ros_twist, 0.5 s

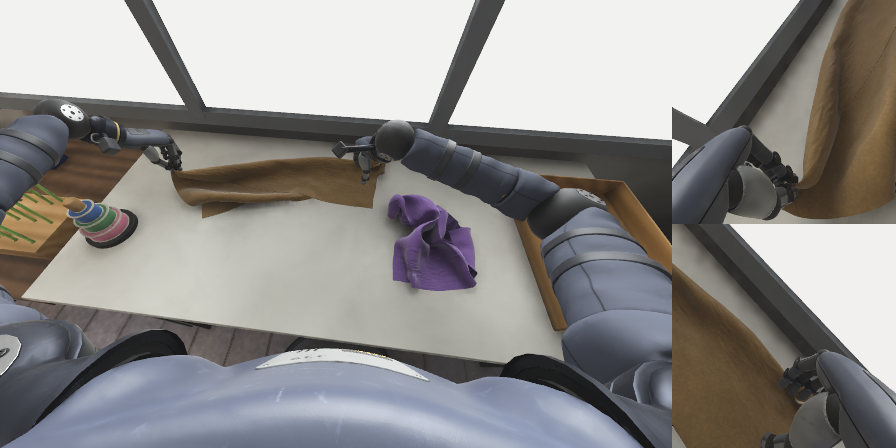R 592 -41 72, 6 3 -100, 97 24 7, 53, tips 15 13 125, 21 81 125, 4 80 126, -12 81 122, -28 83 109. L 575 496 72, 0 0 -100, -83 56 0, 0, tips 14 -38 125, 22 -50 126, 5 -49 126, -12 -47 122, -27 -49 110. Base. Head 3 58. Camera 119 4 535, 53 3 -85, 6 -100 0

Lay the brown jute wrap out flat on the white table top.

right_twist: {linear: {x: -0.081, y: 0.028, z: -0.005}, angular: {x: -0.05, y: 0.10, z: -0.53}}
right_gripper: {position: 0.053}
right_thumb: {thumb_x: 0.000, thumb_y: 0.000, thumb_z: 0.000}
right_index: {index_x: 0.000, index_y: 0.000, index_z: 0.000}
right_middle: {middle_x: 0.000, middle_y: 0.000, middle_z: 0.000}
right_ring: {ring_x: 0.000, ring_y: 0.000, ring_z: 0.000}
right_little: {little_x: 0.000, little_y: 0.000, little_z: 0.000}
left_twist: {linear: {x: 0.000, y: 0.000, z: 0.000}, angular: {x: 0.00, y: 0.00, z: 0.00}}
left_gripper: {position: 0.000}
left_thumb: {thumb_x: 0.000, thumb_y: 0.000, thumb_z: 0.000}
left_index: {index_x: 0.000, index_y: 0.000, index_z: 0.000}
left_middle: {middle_x: 0.000, middle_y: 0.000, middle_z: 0.000}
left_ring: {ring_x: 0.000, ring_y: 0.000, ring_z: 0.000}
left_little: {little_x: 0.000, little_y: 0.000, little_z: 0.000}
cmd_vel: {linear: {x: 0.000, y: 0.000}, angular: {z: 0.000}}
head: {pan: 0.00, tilt: 0.00}
